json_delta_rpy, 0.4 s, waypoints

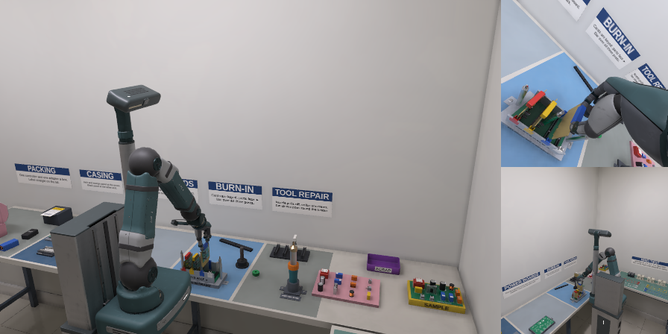R 63 447 172, 3 1 -100, 0 100 1, 22, tips 16 21 124, 16 71 125, 7 45 63. Base. Camera 755 -869 969, -32 90 -29, 94 33 -3

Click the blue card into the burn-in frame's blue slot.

{"arm": {"position": {"x": -0.2, "y": 0.2, "z": -24.1}, "rotation": {"roll": 0.2, "pitch": -0.3, "yaw": 0.0}, "grip": 0.07, "thumb": {"thumb_x": 1.0, "thumb_y": 17.9, "thumb_z": -4.0}, "index": {"index_x": 1.9, "index_y": -17.4, "index_z": -4.3}, "middle": {"middle_x": 0.0, "middle_y": 0.1, "middle_z": 0.0}}}
